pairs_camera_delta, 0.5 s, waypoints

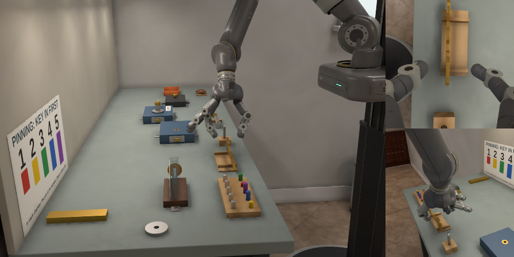R 116 10 1350, 0 98 -20, -100 -1 -3, 65, tips 0 -45 176, 30 125 157, 0 43 178, -30 125 157. Base. Camera 504, -3 -95 -30

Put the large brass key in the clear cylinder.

position x=+2 y=+23 z=+5 rotation rx=-0.5 ry=+0.0 rz=+0.0 grip=-43 thumb thumb_x=+0 thumb_y=+22 thumb_z=+0 index index_x=+0 index_y=+0 index_z=+0 middle middle_x=+0 middle_y=-23 middle_z=+0 ring ring_x=+0 ring_y=+0 ring_z=+0
